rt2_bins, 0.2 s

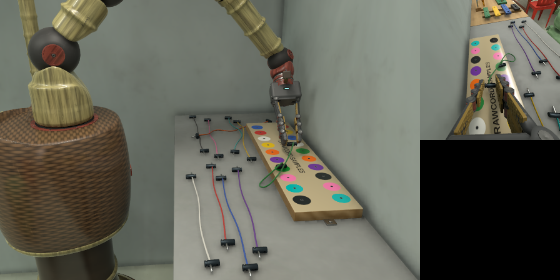R 651 -224 85, -23 -68 -70, -92 38 -7, 28. Base. Camera 56 -1056 475, 35 86 -37, 93 -37 0

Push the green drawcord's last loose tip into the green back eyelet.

0 149 127 123 119 131 140 204 128 128 128
